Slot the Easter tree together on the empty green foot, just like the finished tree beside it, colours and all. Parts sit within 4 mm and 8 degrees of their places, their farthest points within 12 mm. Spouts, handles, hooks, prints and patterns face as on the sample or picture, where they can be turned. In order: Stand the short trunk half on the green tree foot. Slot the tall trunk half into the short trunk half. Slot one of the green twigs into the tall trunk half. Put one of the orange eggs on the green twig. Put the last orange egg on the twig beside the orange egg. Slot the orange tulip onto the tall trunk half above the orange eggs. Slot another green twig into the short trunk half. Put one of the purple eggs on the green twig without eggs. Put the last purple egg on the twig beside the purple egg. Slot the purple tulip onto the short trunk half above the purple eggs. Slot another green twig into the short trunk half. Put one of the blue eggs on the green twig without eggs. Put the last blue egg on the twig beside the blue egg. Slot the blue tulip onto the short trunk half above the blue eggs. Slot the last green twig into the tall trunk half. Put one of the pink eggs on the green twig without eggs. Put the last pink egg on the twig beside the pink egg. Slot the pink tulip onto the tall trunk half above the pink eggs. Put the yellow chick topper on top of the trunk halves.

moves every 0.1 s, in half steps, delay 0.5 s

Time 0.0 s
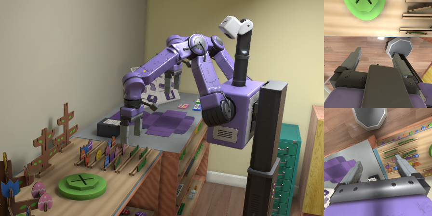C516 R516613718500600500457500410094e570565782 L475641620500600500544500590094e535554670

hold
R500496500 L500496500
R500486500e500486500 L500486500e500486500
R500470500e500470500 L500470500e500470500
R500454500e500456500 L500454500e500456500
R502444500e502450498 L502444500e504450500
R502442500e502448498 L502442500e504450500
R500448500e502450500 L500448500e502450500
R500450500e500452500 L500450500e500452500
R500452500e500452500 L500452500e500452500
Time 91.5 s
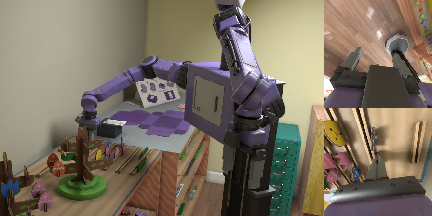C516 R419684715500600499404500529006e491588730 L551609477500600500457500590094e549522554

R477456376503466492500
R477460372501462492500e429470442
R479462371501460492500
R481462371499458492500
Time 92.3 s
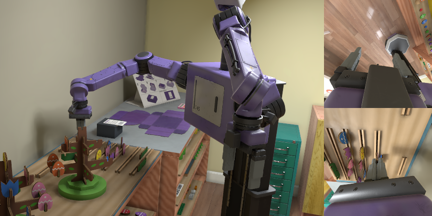C516 R414663685505600503400505501006e482582723 L551609477500600500457500590094e549522554

R480464385497472492500
R486476405498480496500
R487490425498486498500
R492512451500492498500
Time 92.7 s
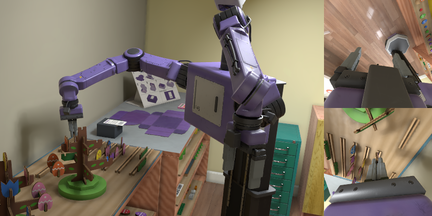C516 R410656661510599505404511474006e470577708 L551609477500600500457500590094e549522554

R493528470500496498500
R495528486
R497520494
R500510500
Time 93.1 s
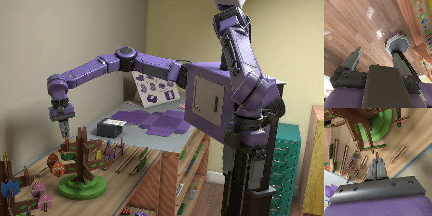C516 R407650640513599506411515458006e462574690 L551609477500600500457500590094e549522554

hold
hold
R500500500
hold
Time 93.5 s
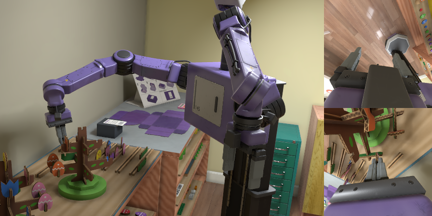C516 R405654634514599506412516455006e460576682 L551609477500600500457500590094e549522554

hold
R502508500500498502500
R502516500
R502524502
R500524502498500500500
R500522502
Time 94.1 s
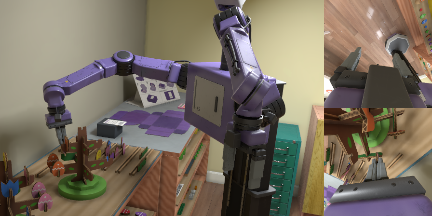C516 R405655634514599506412516455006e460577682 L551609477500600500457500590094e549522554

R502516502
R502510500
hold
hold
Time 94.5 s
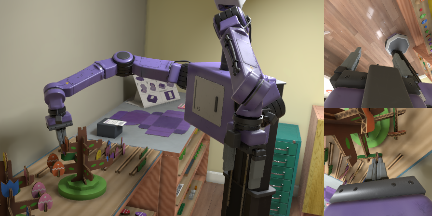C516 R406658634513599506412515455006e460578682 L551609477500600500457500590094e549522554

R500502500
hold
hold
R498502500502498498500
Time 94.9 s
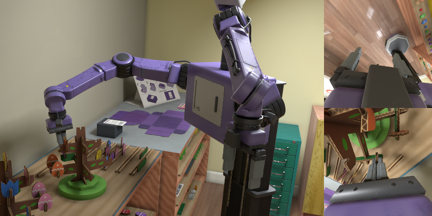C516 R406661634513599506412514455006e460580682 L551609477500600500457500590094e549522554

R496504498504498498500
R498508498
R500512498
R502516500
R502516502
R502516502
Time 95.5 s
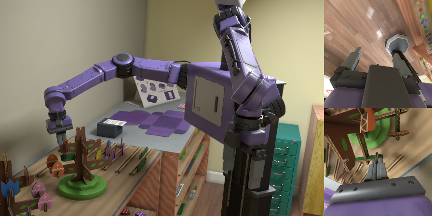C516 R406661634514599506412515454006e460580681 L551609477500600500457500590094e549522554

R502514502
hold
hold
R504500502496500504500
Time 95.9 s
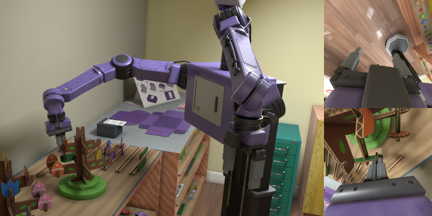C516 R405663634514599508413516454006e459581680 L551609477500600500457500590094e549522554

R506498503491500511500
R507494505487502517500
R507492505487502517500
R504490504491500513500
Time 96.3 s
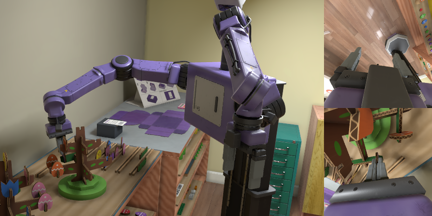C516 R406665634514599507413516454006e459582680 L551609477500600500457500590094e549522554

R502490500495500508500
R500492498496500504500
hold
R500498500
